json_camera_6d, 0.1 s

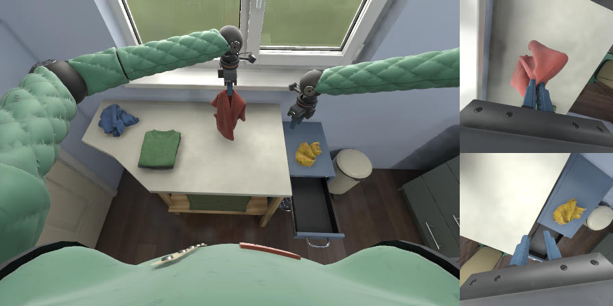R 282 -125 849, 0 52 85, 78 -53 33, 30. L 0 -258 827, 0 53 85, 5 85 -53, 5. Base. Head 0 57. Camera 1633, 0 -53 -85
{"right": {"position": [0.282, -0.125, 0.849], "rotation": [-0.620, -0.668, 0.411, 0.784, -0.528, 0.325], "gripper": 0.030}, "left": {"position": [0.000, -0.258, 0.827], "rotation": [0.999, -0.042, 0.025, 0.049, 0.846, -0.531], "gripper": 0.005}, "base": [0.000, 0.000, 0.000], "head": [-0.002, 1.001]}

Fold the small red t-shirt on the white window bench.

{"right": {"position": [0.282, -0.125, 0.849], "rotation": [-0.620, -0.668, 0.411, 0.784, -0.528, 0.325], "gripper": 0.030}, "left": {"position": [-0.001, -0.259, 0.827], "rotation": [0.998, -0.057, 0.035, 0.067, 0.845, -0.531], "gripper": 0.007}, "base": [0.000, 0.000, 0.000], "head": [0.000, 1.000]}
